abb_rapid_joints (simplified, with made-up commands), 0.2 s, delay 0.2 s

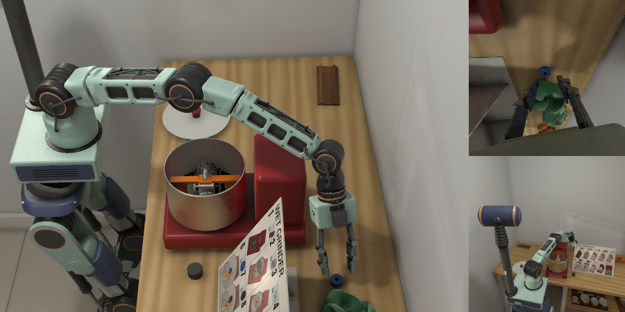R joints 19 69 -9 43 -13 55 -119, 693 -369 63, 10 -39 -92, 97 25 0, 52. Torso joints 407. Base. Camera 476 -1382 1453, -1 71 -71, 100 -1 -3
MoveAbsJ [19.1,69.2,-8.8,43.0,-13.4,54.6,-119.4], v10, fine, tool0;
g_MoveTo 51.9;
Set_torso [407.2];
Set_base [0.0,0.0,0.0];

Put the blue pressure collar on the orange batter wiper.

MoveAbsJ [19.1,69.5,-8.9,43.3,-13.5,54.0,-119.2], v10, fine, tool0;
Set_base [0.0,0.1,0.0];
